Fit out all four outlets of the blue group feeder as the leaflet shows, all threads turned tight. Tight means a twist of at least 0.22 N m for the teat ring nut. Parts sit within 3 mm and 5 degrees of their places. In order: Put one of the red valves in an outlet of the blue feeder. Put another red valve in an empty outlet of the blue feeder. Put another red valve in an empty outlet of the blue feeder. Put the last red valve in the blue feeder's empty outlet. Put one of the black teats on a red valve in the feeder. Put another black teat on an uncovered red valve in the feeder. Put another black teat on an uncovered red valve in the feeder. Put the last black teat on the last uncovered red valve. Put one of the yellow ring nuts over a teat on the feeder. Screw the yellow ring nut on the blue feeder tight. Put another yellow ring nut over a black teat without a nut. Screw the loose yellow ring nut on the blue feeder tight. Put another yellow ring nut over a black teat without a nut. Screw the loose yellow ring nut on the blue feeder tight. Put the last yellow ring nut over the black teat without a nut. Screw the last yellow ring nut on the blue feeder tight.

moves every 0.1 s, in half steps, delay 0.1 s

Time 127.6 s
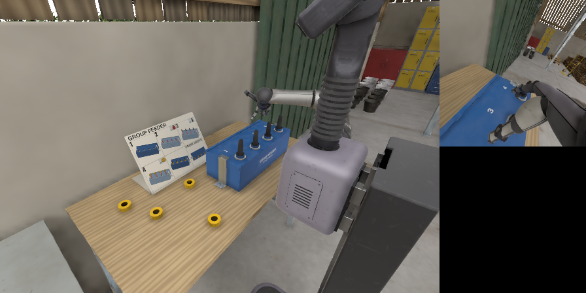C530 R547606512468589533570499571081t513493604i520586605m505586605r492534555e614568451

R376520420497468497500e426452519
R376526420497468497500
R377530421497468497500
R377536421497468497500
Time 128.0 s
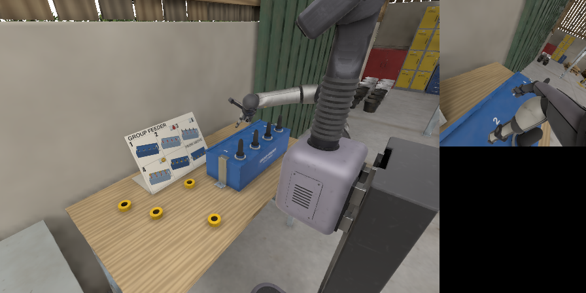C530 R524610497464590525554499584081t512493604i520586605m505586605r492534555e601559455

R380540421499468498500
R381548423499468498500
R382554424499468498500
R385562428499468498500
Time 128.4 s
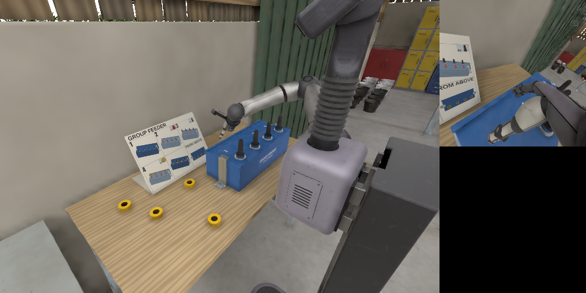C530 R502618483461591516537499593081t512493604i520586605m505586605r492534555e582554456

R389570429499468498500e397528494
R397582433499468498500
R404590437499470498500
R416598445499472498500
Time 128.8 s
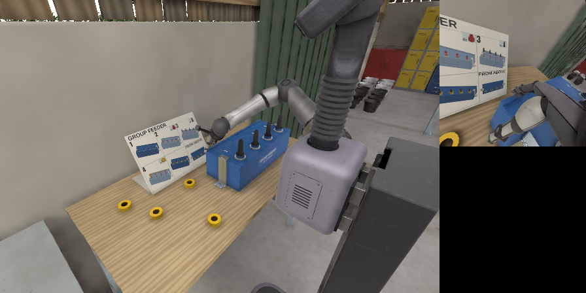C530 R482630471460591508518499598081t512493604i520586605m505586605r492534555e562558455

R428602453499476498500
R447600466499478498500
R464594476502482499500
R478582484502486499500
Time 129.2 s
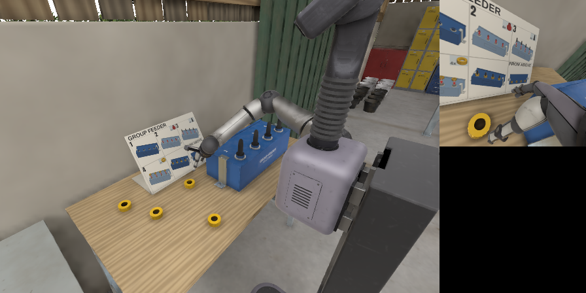C530 R468649462461592500502500600081t512493604i520586605m505586605r492534555e547568452

R488572489500490500500
R493556492500494500500
R497544497500496500500
R499524498e499522498
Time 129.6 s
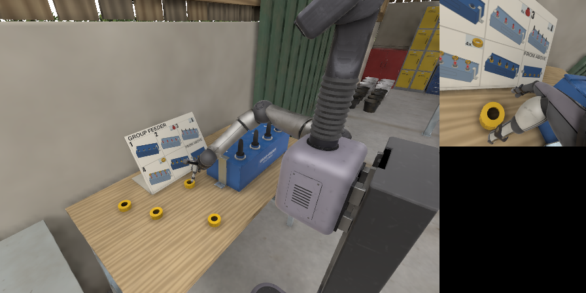C530 R465662460462592498495500600081t512493604i520586605m505586605r492534555e542577449

R500510500501498502500
hold
hold
R500498497500500500500
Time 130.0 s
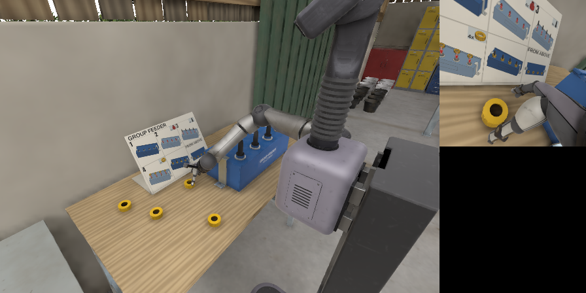C530 R465666460461592498494500600081t512493604i520586605m505586605r492534555e542580449

hold
hold
R493512498t500505500i500497500m500496500
R484526500t500506500i500496500m500495500
R480534499t500505500i500496500m500495500
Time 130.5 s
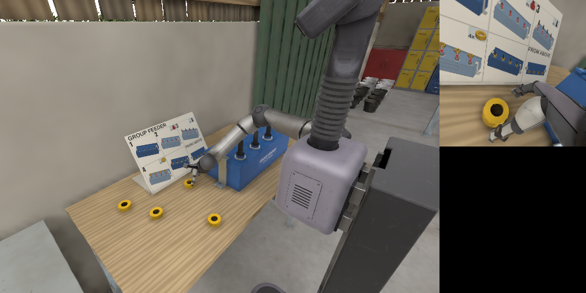C530 R464667460461592498494500600076t513496605i520584606m505584605r492534555e542580449

R480532499t500505500i500496500m500495500
R487528498t500505500i500496500m500495500
R493522498t500505500i500496500m500495500
R497514497t500505500i500496500m500495500
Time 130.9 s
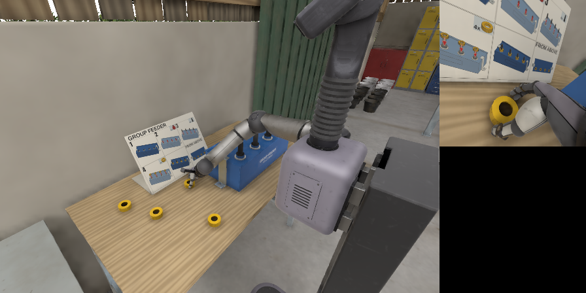C530 R461673460462592497494500600063t513502604i520578606m505578605r492534555e538585446

Rt500505500i500496500m500495500
Rt500505500i500496500m500495500
Rt500505500i500496500m500495500
Rt500505500i500496500m500495500
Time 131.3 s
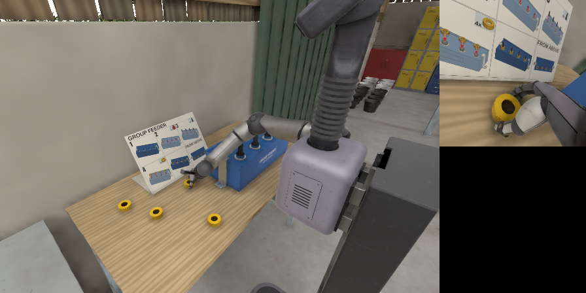C530 R461674460461592498494500600052t513508604i520574606m505572605r492534555e537587445

Rt500504500i500496500m500495500
Rt500499500i500496500m501500500
Rt500506500i500498500m500498500
Rt501513499i500496500m500495499r500500498
Rt501519497i500494499m500492498
Ri499493499m500491498r500500497
Rt501518497i499491499m500490498
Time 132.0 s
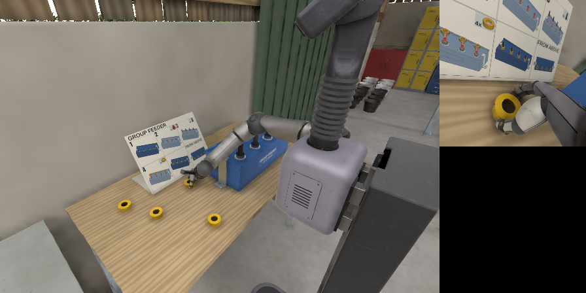C530 R461674460461592498494500600046t513511604i520571605m505570605r492534554e537587445

Rr500500498
R502480499r500500498
R502450499
R502410499500502500500r500500498
R505378496
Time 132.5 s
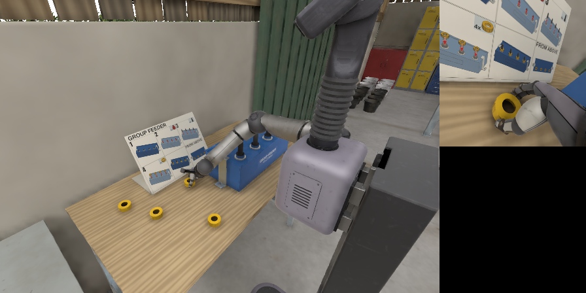C530 R461671460461592498494500600046t513511604i520570605m505570605r492534551e538584446

R512356492500504500500r500501498e537410521
R521348490500506500500e545408519
R529348485500508500500e551410514
R540352482500510500500r500501499e559412510
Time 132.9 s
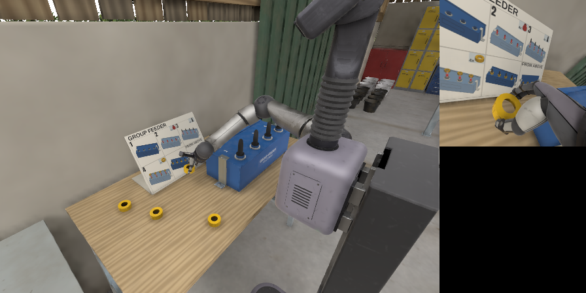C530 R463648460461592499496500600046t513511604i520570605m505570605r492535549e544569450

R553358476499510498500
R566364472499512498500
R582378466502514499500
R594396462502518499500
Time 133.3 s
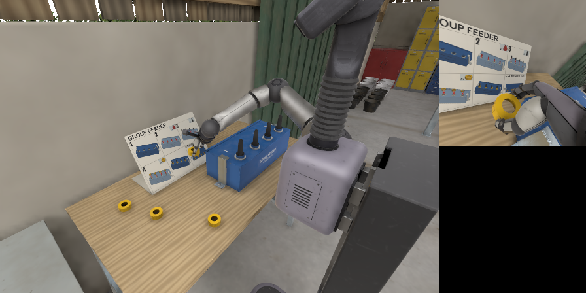C530 R471622456461592501502500600046t513511604i520570605m505570605r492536548e555554451

R594422462500518500500
R585448464499516498500
R563472475499512498500
R535490486
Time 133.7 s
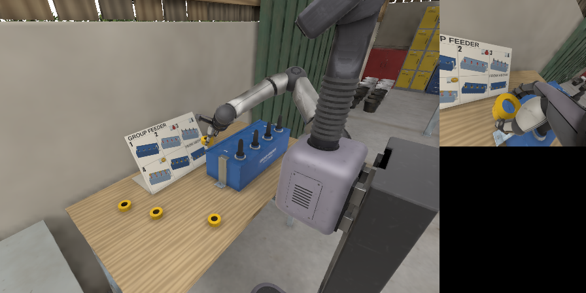C530 R488607450461592505512500599046t513511604i520570605m505570605r492536548e569545451

hold
R500500497
hold
hold
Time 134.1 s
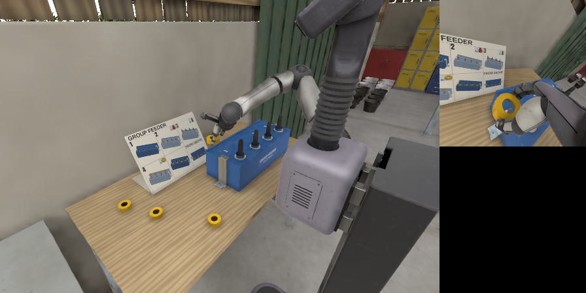C530 R492606449462592506515500599046t513511604i520570605m505570605r492536548e571544451

B499496500
B497485501
B494469502
B492456502
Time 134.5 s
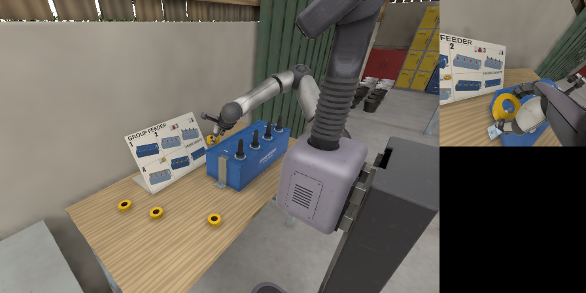C530 R493606449462592506515500599046t513511604i520570605m505570605r492536548e573544452

B491449502
B490448503
B491453503
B493463502
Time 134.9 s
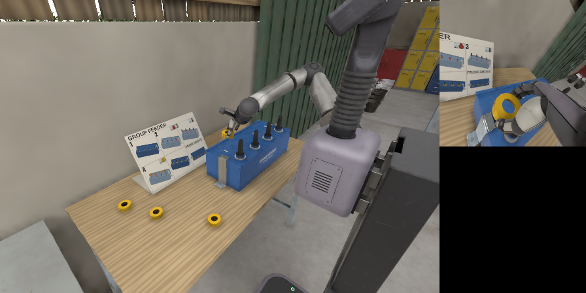C530 R511606463462592505515500599046t513511604i520570605m505570605r492536548e590544465

B496478501
hold
hold
hold
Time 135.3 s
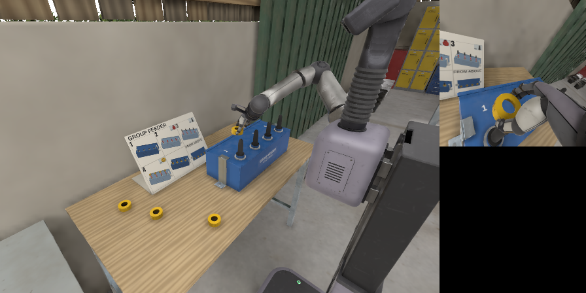C530 R520606470462592505514501599046t513511604i520570605m505570605r492536548e598543472

hold
hold
hold
hold
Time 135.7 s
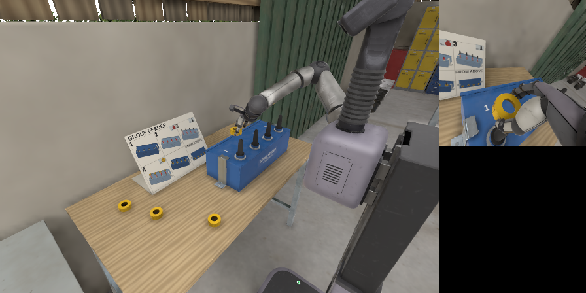C530 R518606469462592505514500599046t513511604i520570605m505570605r492536548e598544472

hold
R515502490500504500500
R532506485500508500500
R535514486500510500500
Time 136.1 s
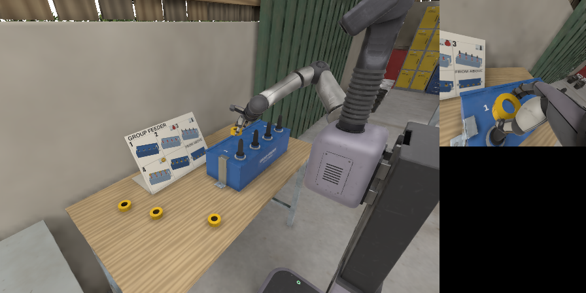C530 R519606468462592505515500599046t513511604i520570605m505570605r492536548e598544472

R528516489502510499500
R515514493
hold
R500502497500500500500
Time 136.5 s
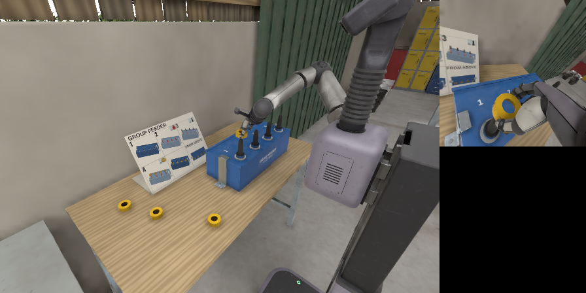C530 R524608467462592508520500598046t513511604i520570605m505570605r492536548e599544472

hold
hold
hold
hold
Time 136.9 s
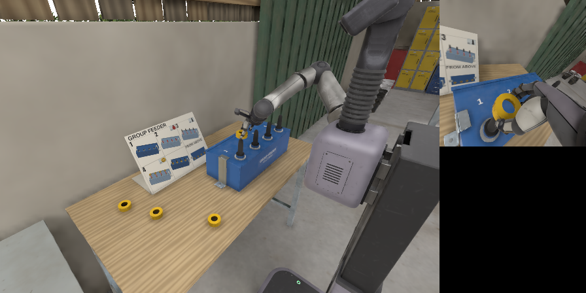C530 R525609467462592508520500598046t513511604i520570605m505570605r492536548e599544472

R498508494
R496518493
R496532493
R495542494500500497500
R498548494
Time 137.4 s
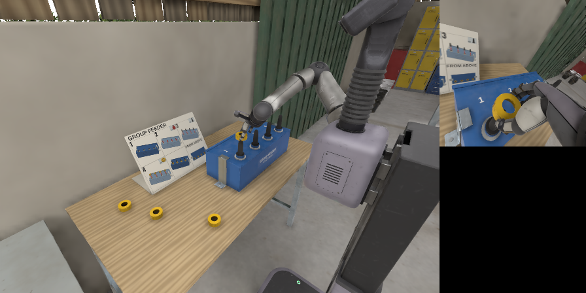C530 R524612466462592508520500598046t513511604i520570605m505570605r492536548e597545472

R497550497
R500546497
R500544497
R500538497
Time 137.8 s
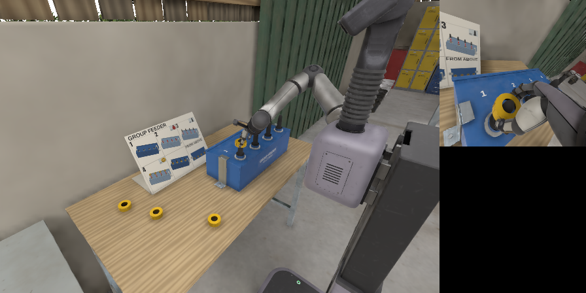C530 R524621466464593508520500598046t513511604i520570605m505570605r492536548e593548473

R500536497
R499532498
R500530497
R499524498
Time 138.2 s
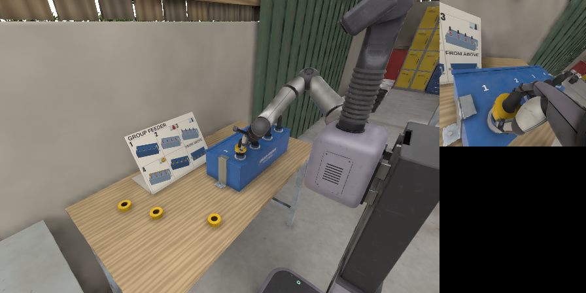C530 R524628466464593508520500598046t513511604i520570605m505570605r492536548e590551474

R500522497
R499518498
R500514497
R500508497
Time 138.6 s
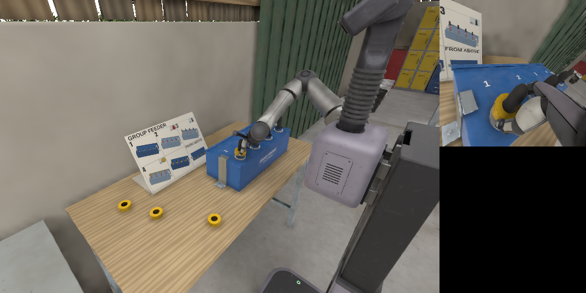C530 R524632466464593508520500598046t513511604i520570605m505570605r492536548e588553474

hold
hold
R499500498500522500500t501520496m499489498r500501499e482510497
R497500497500544500500t501521496i499491500
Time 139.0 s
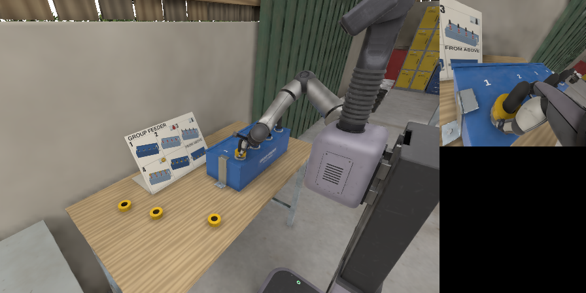C530 R524633466463593508520500598046t513511604i520570605m506569605r492536548e587553474

R496502495500570500500
R496502495500588500500
R496502495500606500500
R493502495500618500500e418510454
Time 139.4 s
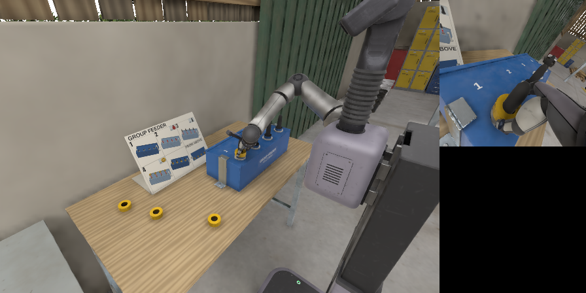C530 R523633466468593521554500584045t513511604i520569605m505569605r492537547e578556471

R492502497500624500500e420504447
R493502498500626500500e433504450
R492502499498628501500e448514461
R491502502498628501500
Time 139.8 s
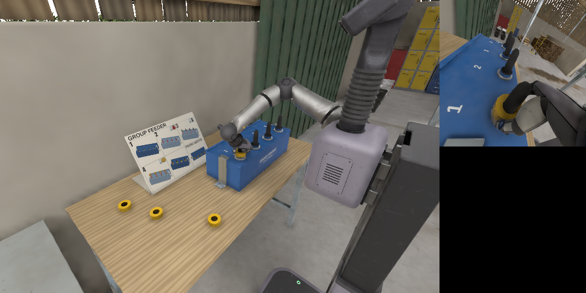C530 R523633466491593536596499526045t512511604i520569606m505569605r492537547e565558463

R493502504498628501500e474536488
R493502504500628500500e487548503
R494502505501628502500
R495502507501628502500
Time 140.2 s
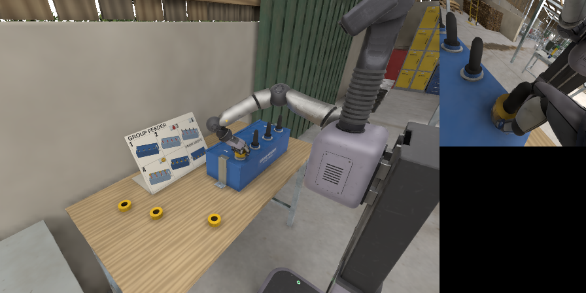C530 R523633466519593532587499450045t513511604i520569606m505569605r492537547e559564460

R497502508500628500500
R498502510498628501500
R499502508498628501500e586516563
R502502509500628500500e615524572
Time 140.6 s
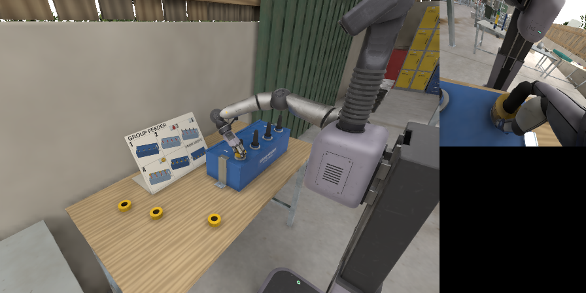C530 R523633466536593509527499404045t513512604i520570606m505570605r492537547e565569466

R505502509500628500500e635524571
R505502509500628500500
R507502508500628500500
R507502505500624500500
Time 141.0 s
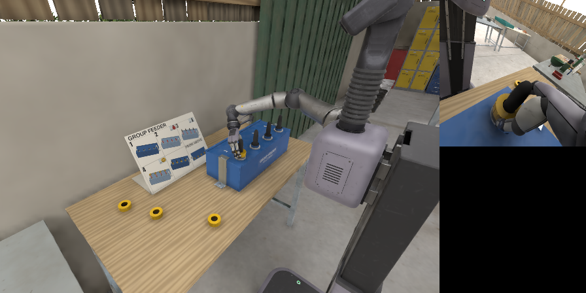C530 R523633467532593482452500412045t513512604i520570606m505570605r492537547e586572478

R507502505500614500500
R507500502500600503500
R506500500500582503500
R503500500498566501500
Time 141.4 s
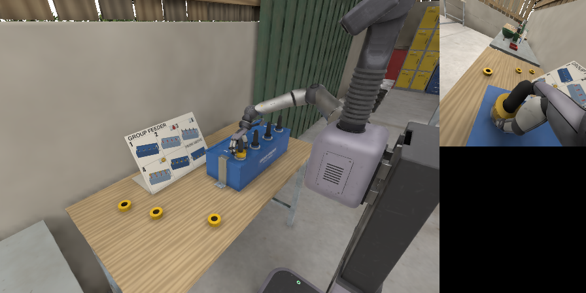C530 R524633467513593465406500465045t513512604i520570606m505570605r492537547e607568481

R503500500500542500500
hold
hold
hold
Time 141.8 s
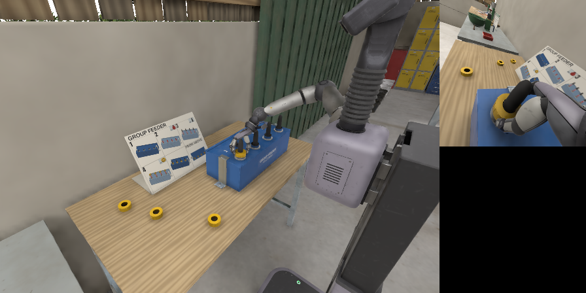C530 R524633467502593462400499493045t513512604i520570606m505570605r492537547e614564480

hold
R500500500500504500500t500510499i499495500m500494500
R500500500500506500500t500499500i500499500m500499500
R500500500500508500500t500499500i500501500m500501500
R500502500502504499500t500498500i500503500m500503500
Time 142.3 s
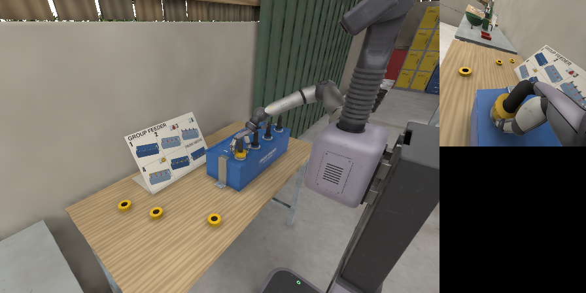C530 R524633467500593462400499496047t513511604i520571606m505571605r492537547e614564480

R500502500502484499500t500497500i500504500m500504500
R496500498502456499500t500493500i500505500m500505500r500499502
R492498497500428500500i499504500m500502500r500499504
R489498496500406500500t499497500i499500500m500499500r500499504
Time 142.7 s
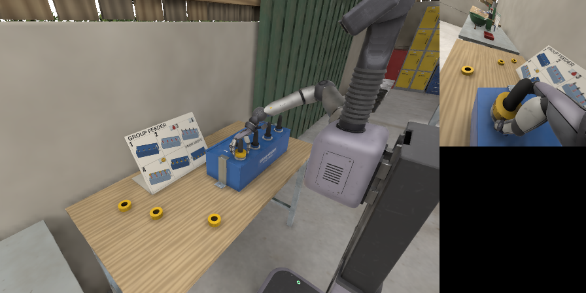C530 R524634467504593463401500488056t513507604i521575606m505575605r492536547e613565481

R489498494500388500500i499498500m500499500r500499505
R489496491500374500500r500499504
R492496488500368500500r500499504
R497496487500366500500
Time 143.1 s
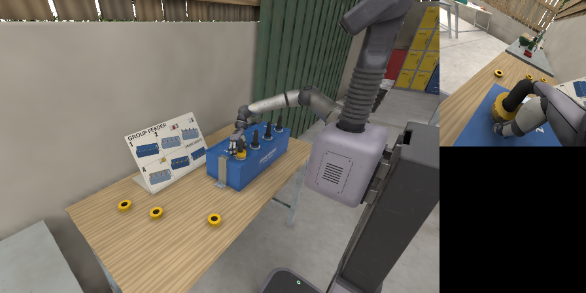C530 R523634467526593474428500430059t513504604i520575606m505575605r492535553e595571480

R500498487500368500500
R502498487502368499500
R504498489502366499500
R505496490502366499500
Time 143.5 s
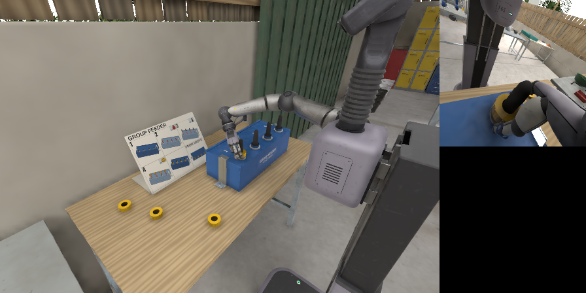C530 R523634466536593501502500400059t513504604i520575606m505575605r492534555e572574472

R505496493502366499500e447462453
R505496493502368499500e461436455
R509496495502368499500e475418458
R510498497502368499500e498422473
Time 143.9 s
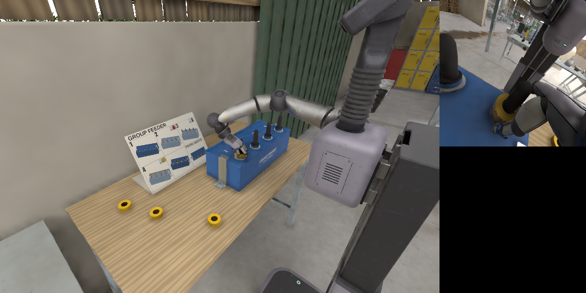C530 R523634466524593528575501434059t513504604i520575606m505575605r492534555e561568463

R511498498502368499500e514428485
R510498499500368500500
R510498502500368500500
R507498502500368500500
